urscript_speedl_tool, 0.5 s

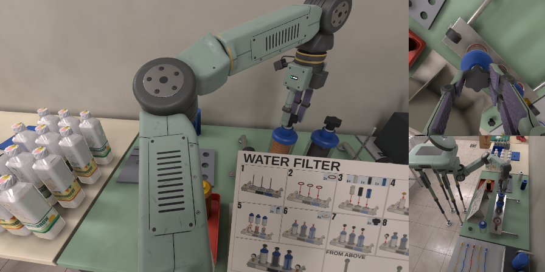R 243 282 460, 0 100 0, 81 0 59, 40. Base. Camera 545, 0 61 79, 100 0 0

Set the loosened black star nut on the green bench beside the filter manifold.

speedl(in_tool([0.000, 0.000, 0.000, 0.00, 0.00, 0.60]), a=5)
rq_move(149)
set_base([0.000, 0.000, 0.000])
